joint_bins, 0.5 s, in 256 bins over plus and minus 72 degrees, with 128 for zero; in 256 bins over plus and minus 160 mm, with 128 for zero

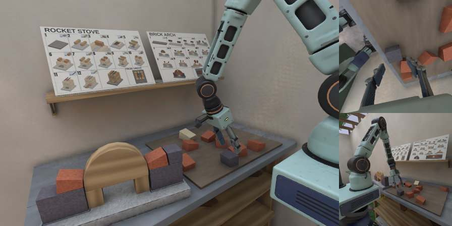R joints -4 29 11 129 -47 42 -28, 372 -36 880, -5 -44 -90, 99 -12 1, 74. Torso joints 367. Base. Camera -68 524 1222, 81 -51 -27, -54 -84 -5

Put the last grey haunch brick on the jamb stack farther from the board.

127 130 127 127 127 129 130 137 128 128 128 128
